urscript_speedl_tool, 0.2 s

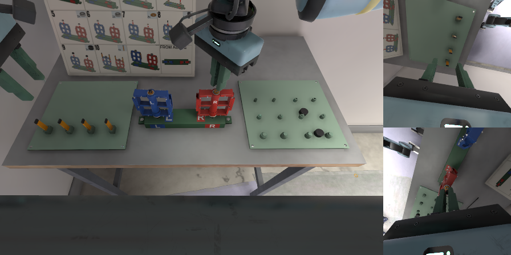R 58 294 282, 0 100 1, -64 -1 77, 7. L -323 276 259, -1 100 0, 0 0 -100, 45. Base. Head 0 60. Camera 442, 0 87 50, 100 0 0

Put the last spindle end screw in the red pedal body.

speedl(in_tool([0.010, -0.004, 0.015, 0.00, 0.00, 0.00]), a=5) # right
rq_move(254) # right
speedl(in_tool([0.000, 0.000, 0.000, 0.00, 0.00, 0.00]), a=5) # left
rq_move(151) # left
set_base([0.000, 0.000, 0.00])
set_head([0.00, 0.00])
